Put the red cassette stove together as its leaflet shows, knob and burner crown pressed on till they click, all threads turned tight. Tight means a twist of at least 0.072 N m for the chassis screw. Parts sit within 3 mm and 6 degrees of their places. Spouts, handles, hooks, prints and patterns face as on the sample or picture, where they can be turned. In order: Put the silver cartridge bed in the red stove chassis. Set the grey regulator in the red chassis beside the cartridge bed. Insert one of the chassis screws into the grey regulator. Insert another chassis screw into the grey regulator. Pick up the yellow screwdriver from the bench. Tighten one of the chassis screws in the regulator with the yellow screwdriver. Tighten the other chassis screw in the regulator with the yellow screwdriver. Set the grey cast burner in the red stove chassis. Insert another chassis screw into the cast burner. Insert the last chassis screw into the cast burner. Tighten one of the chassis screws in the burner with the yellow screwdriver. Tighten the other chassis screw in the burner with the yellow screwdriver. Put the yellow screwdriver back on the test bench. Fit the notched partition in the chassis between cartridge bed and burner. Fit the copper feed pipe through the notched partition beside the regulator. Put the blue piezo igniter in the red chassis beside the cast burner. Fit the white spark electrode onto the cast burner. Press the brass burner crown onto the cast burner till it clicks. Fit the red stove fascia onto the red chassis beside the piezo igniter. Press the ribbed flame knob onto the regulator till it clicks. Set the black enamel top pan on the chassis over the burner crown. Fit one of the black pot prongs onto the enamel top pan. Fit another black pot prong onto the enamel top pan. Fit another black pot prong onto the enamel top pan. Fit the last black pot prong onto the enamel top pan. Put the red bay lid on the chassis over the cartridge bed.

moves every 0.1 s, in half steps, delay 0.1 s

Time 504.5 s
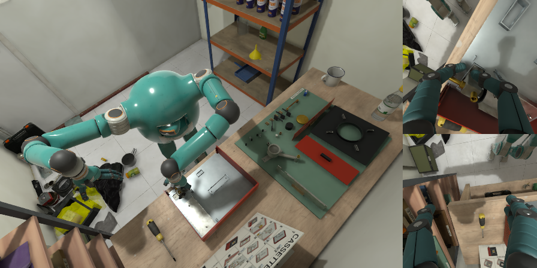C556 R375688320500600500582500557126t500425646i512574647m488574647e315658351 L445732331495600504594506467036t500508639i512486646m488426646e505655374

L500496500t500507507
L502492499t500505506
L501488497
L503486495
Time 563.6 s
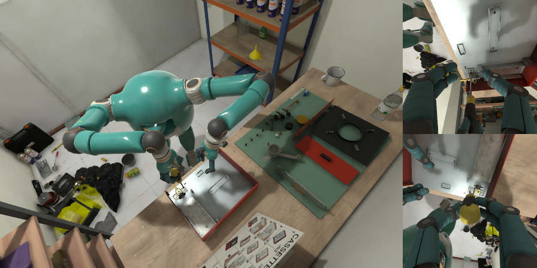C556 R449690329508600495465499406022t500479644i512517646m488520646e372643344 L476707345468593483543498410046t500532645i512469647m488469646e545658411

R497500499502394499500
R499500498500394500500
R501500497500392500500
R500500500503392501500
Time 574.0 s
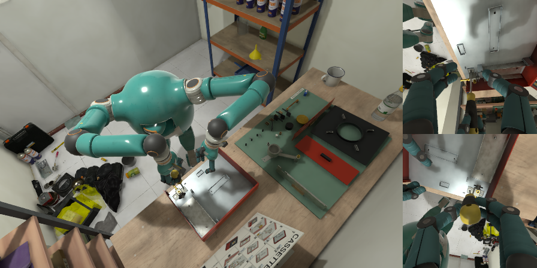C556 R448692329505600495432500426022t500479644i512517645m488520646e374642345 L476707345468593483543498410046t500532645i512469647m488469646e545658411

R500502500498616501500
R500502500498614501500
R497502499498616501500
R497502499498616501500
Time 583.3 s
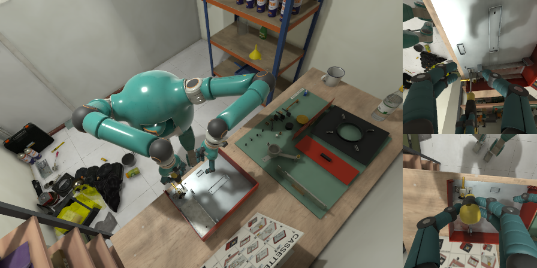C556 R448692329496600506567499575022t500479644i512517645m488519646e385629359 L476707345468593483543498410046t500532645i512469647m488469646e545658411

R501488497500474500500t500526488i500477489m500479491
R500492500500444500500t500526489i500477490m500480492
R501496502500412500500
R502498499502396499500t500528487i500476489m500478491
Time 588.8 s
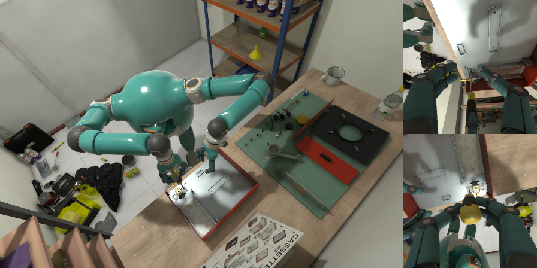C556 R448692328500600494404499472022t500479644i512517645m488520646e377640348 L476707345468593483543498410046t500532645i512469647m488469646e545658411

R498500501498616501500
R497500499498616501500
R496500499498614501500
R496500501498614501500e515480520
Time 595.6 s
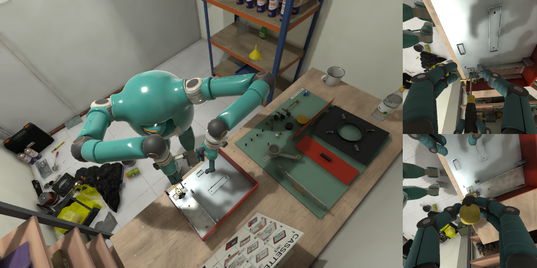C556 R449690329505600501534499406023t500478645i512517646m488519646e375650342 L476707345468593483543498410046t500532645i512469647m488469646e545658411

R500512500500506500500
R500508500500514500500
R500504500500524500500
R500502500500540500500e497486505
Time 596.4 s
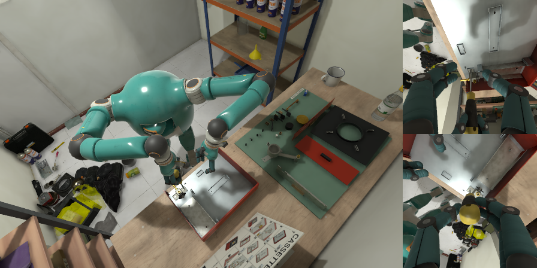C556 R449692329504600497462499407022t500478645i512517646m488519646e375647343 L476707345468593483543498410046t500532645i512469647m488469646e545658411

R499500498500606500500t500535480i500471485m500472487
R499500498498606501500t500537479i500470484m500471486e507474516
R500500500498606501500
R500500500498608501500
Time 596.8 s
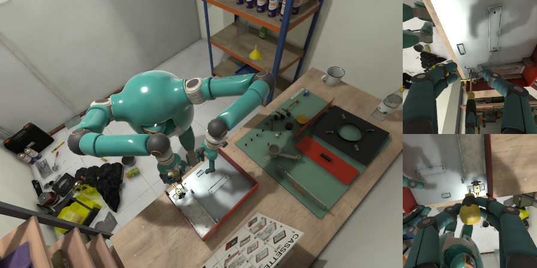C556 R449693329501600495411499454022t500479644i512517645m488519646e376643345 L476707345468593483543498410046t500532645i512469647m488469646e545658411

R498500501498608501500
R498500501498606501500
R498500501498606501500e512480517
R498500501500606500500
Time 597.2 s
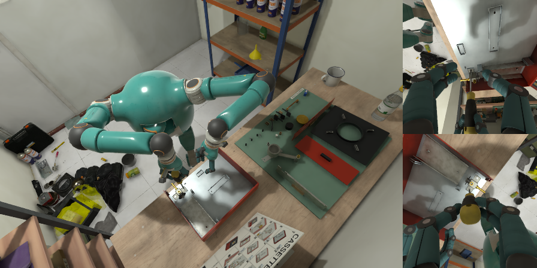C556 R448693329497600495405499532022t500479644i512517645m488519646e378639348 L476707345468593483543498410046t500532645i512469647m488469646e545658411

R500500500500606500500
R500500500498606501500
R498500501498606501500t500534482i500471486m500472488e510482518
R498500501498608501500t500529486i500476489m500477490
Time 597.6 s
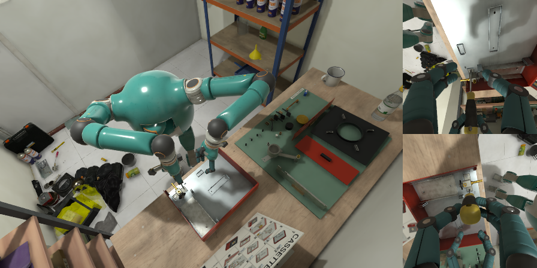C556 R448692329495600499467499594022t500479644i512517645m488519646e381635352 L476707345468593483543498410046t500532645i512469647m488469646e545658411

R498500501498608501500t500526489i500478491m500479492
R500500500498606501500
R500502500500606500500t500528487i500477490m500478491
R499502503500600500500t500532484i500474488m500475489
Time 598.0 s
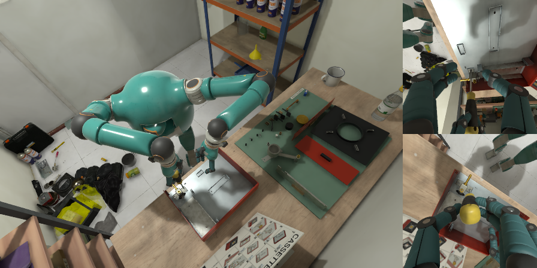C556 R448692329496600503545499589022t500478645i512517646m488520646e383632355 L476707345468593483543498410046t500532645i512469647m488469646e545658411

R498502501498562501500t500535481i500471486m500472487
R500502500498522501500t500537479i500470484m500471486
hold
R500500500500502500500
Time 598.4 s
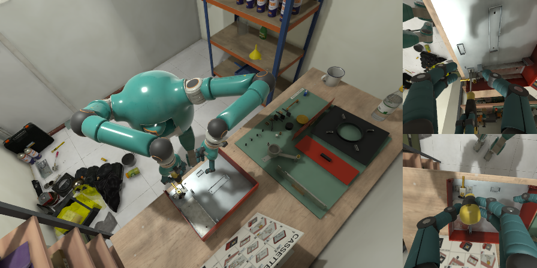C556 R448692329497600504568499574022t500479645i512517645m488520646e383631356 L476707345468593483543498410046t500532645i512469647m488469646e545658411

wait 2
R500502500500544500500e504488511
R500502500500588500500
R500502500498604501500
R500502500498600501500
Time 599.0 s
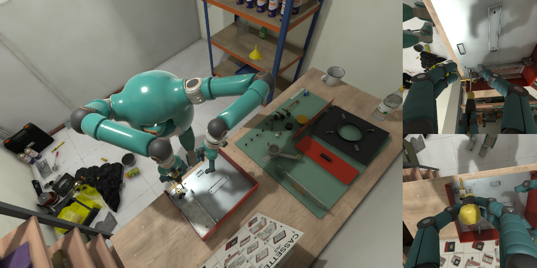C556 R448692329499600505591499541022t500479645i512517645m488520646e383628359 L476707345468593483543498410046t500532645i512469647m488469646e545658411

R500502500500564500500
R500502500500524500500
hold
hold
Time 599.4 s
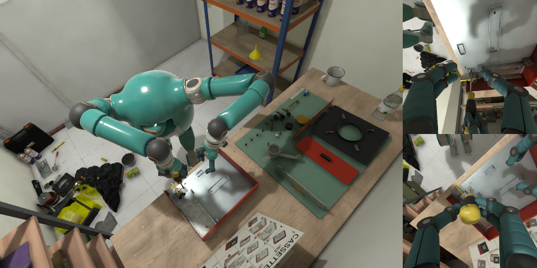C556 R448692330501600505600499505022t500479645i512517645m488520646e383626361 L476707345468593483543498410046t500532645i512469647m488469646e545658411

R500500500500488500500
R500500500500476500500
R499498498501484502500
hold
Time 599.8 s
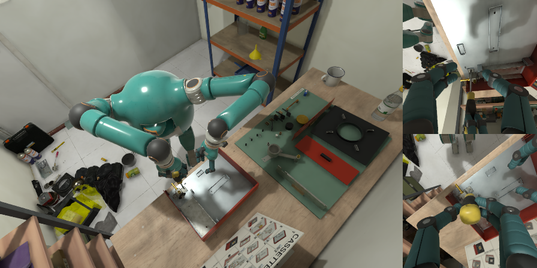C556 R448692330501600505599499515022t500479645i512517645m488520646e383627360 L476707345468593483543498410046t500532645i512469647m488469646e545658411

R500494500500500500500t500532484i500474488m500475489
R501490502t500527488i500478490m500479491
R501486502t500526489i500478491m500479492
R500486500t500526488
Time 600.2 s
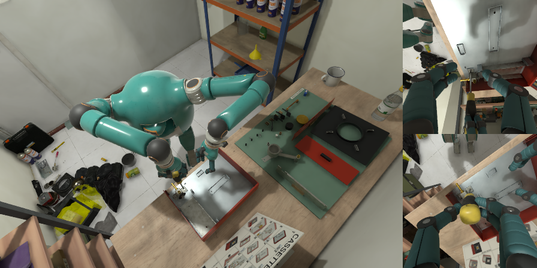C556 R448691330500600506599499516022t500478645i512517645m488520646e383627360 L476707345468593483543498410046t500532645i512469647m488469646e545658411

R500490500
hold
hold
hold
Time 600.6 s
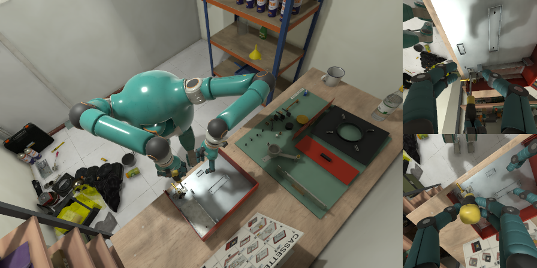C556 R448689330500600505599499516023t500478645i512517646m488520646e383626360 L476707345468593483543498410046t500532645i512469647m488469646e545658411

R500496500
R500494500
R500488500
R500478500
R502460499
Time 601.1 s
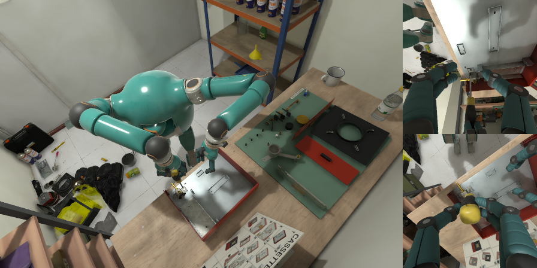C556 R448687330500600506599499516023t500478645i512517646m488520646e383626361 L476707345468593483543498410046t500532645i512469647m488469646e545658411

R500450500500498500500
R500460500500492500500
R499480498500484500500
R499490496500464500500
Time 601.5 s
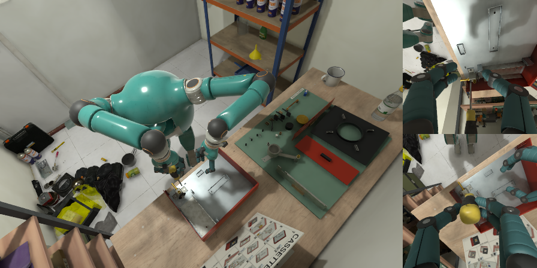C556 R448679330500600505598499521023t500478645i512517646m488520646e384625362 L476707345468593483543498410046t500532645i512469647m488469646e545658411

R497490497501442502500
R494492496501428502500
R494496496502420499500
R494498494502416499500t500530485i500475488m500476490
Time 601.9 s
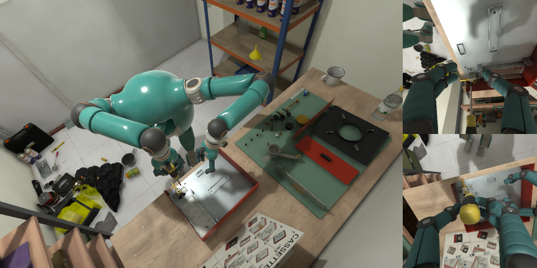C556 R447677329497600505583500555023t500478645i512517646m488520646e384627361 L476707345468593483543498410046t500532645i512469647m488469646e545658411

R494498494502414499500t500534482i500473486m500474488e498508492
R496498495502414499500t500537479i500470484m500471486
R497496497502414499500
R494496496500414500500
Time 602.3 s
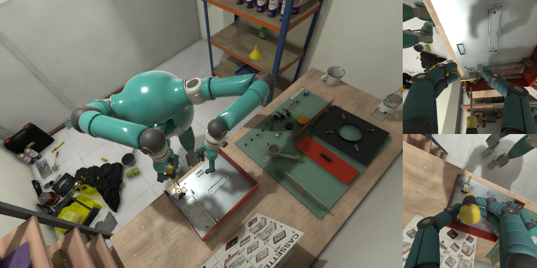C556 R446677327495600502525499597022t500479645i512517645m488519646e383630358 L476707345468593483543498410046t500532645i512469647m488469646e545658411

R494498494500414500500
R494498496502416499500
R494498496502414499500
R494498496500414500500
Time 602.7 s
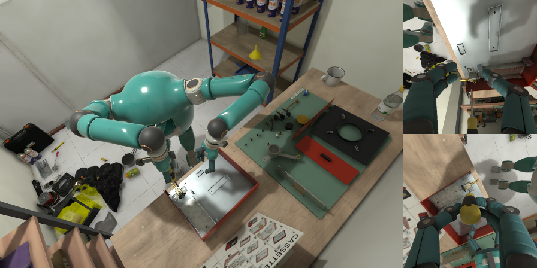C556 R445676326495600499462499592022t500479645i512517645m488520646e381632355 L476707345468593483543498410046t500532645i512469647m488469646e545658411

R494496496500414500500e487502492
R494496496503416501500
R494496494503416501500
R494500494502414499500
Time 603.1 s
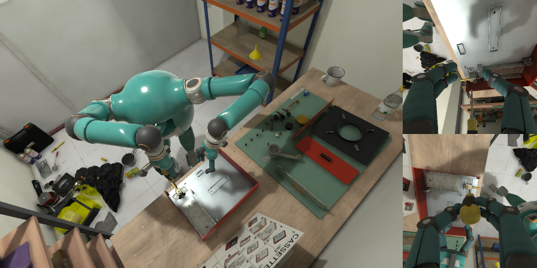C556 R443675325496600496414499550022t500479645i512517645m488520646e378633352 L476707345468593483543498410046t500532645i512469647m488469646e545658411

R494498494502414499500
R494496496500414500500
R492496496500414500500
R492496496502414499500e484508490
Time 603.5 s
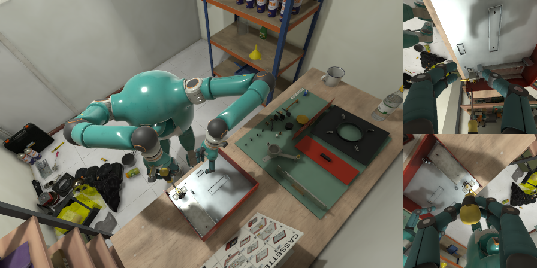C556 R442675324500600494401499487022t500479645i512517645m488520646e374636349 L476707345468593483543498410046t500532645i512469647m488469646e545658411

R494498494502416499500
R494498494502414499500
R494498496502414499500
R494498496500414500500
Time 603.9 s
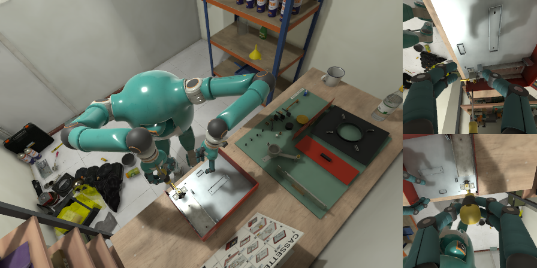C556 R441675323503600496429499430022t500479645i512517645m488520646e372639347 L476707345468593483543498410046t500532645i512469647m488469646e545658411

R494498494500414500500
R494498494502414499500
R496498495502416499500
R496506495500422500500e498510494
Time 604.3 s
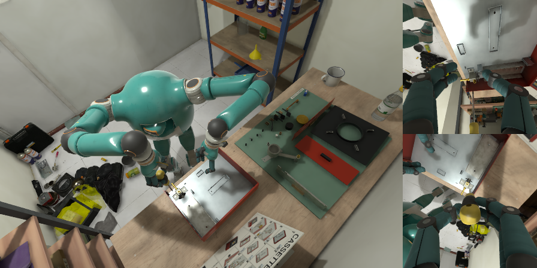C556 R439674321505600499486499401022t500479645i512517645m488520646e371642344 L476707345468593483543498410046t500532645i512469647m488469646e545658411

R496518495500432500500
R495540497500452500500
R497556499500472500500t500534481i500472486m500472487
R497550499500488500500t500529486i500476489m500477490
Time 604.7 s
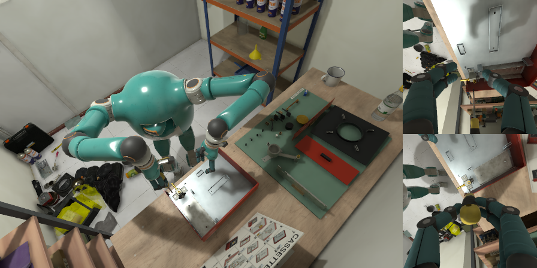C556 R439681321505600500529499404022t500479645i512517645m488520646e369647341 L476707345468593483543498410046t500532645i512469647m488469646e545658411

R500536500t500526489i500478491m500479492
R501520502
Rt500526488
hold
